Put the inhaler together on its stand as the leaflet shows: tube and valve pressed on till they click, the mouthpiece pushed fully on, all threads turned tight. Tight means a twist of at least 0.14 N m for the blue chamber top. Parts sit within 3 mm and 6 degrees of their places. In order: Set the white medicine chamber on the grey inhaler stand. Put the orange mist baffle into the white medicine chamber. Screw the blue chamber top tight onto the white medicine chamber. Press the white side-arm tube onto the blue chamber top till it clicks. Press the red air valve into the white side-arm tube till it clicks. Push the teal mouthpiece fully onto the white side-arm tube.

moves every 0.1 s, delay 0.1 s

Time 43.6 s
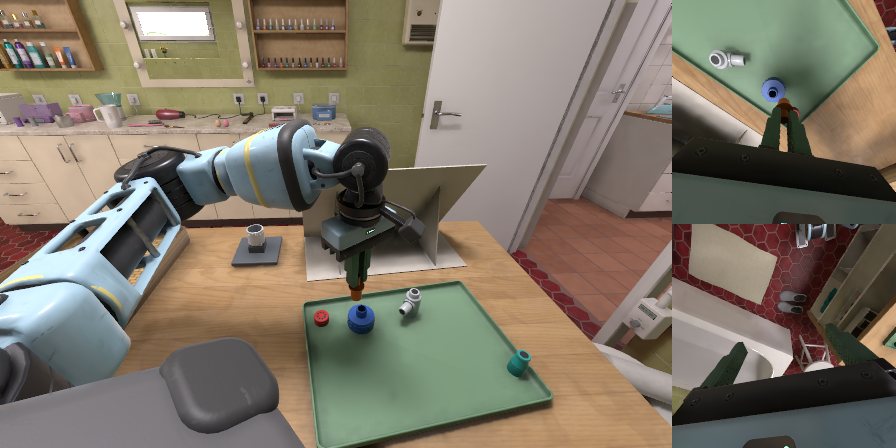C532 R599561203501600500433500574110e585504127 L505586337501600501420501440011e432546345 E548532

L450498523
L452498524500500501500
L453498526
L454498528500500501500
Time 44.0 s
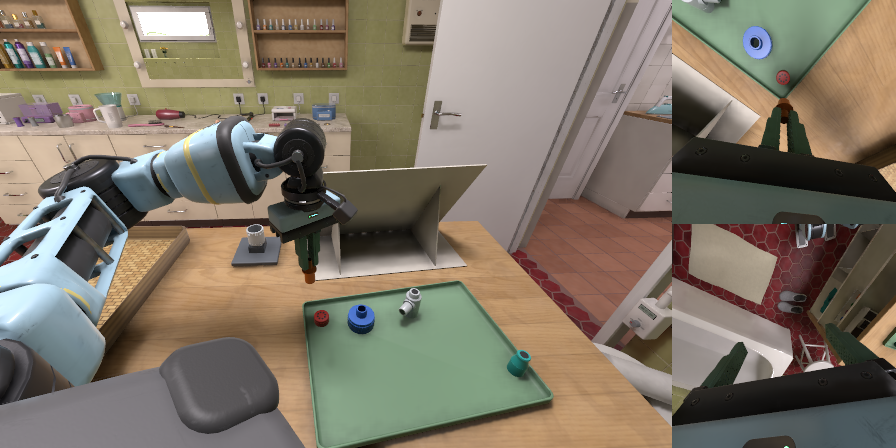C532 R599561203501600500433500574110e585504127 L483585348500600500420500440011e411548339 E548532

L456498531
L458498534
L460498537
L463498539
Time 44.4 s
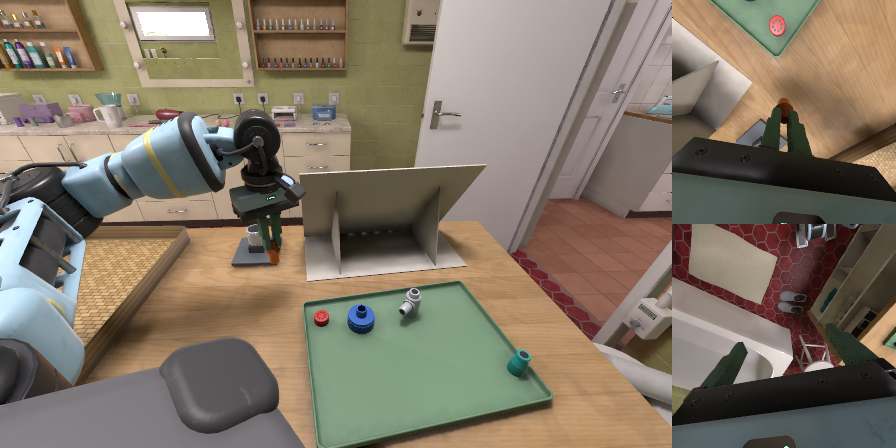C532 R599561203501600500433500574110e585504127 L464584362500600500420500440011e397549331 E548532

L466499542
L470499545500500501500
L477498548
L484499550501500501500
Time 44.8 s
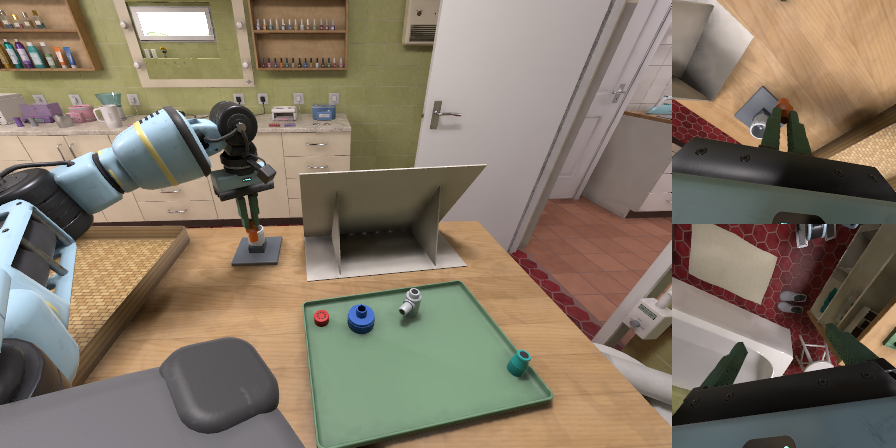C532 R599561203501600500433500574110e585504127 L450583380500600499420499440011e395549329 E548532

L489503547
L492508539
L495513525
L498516512
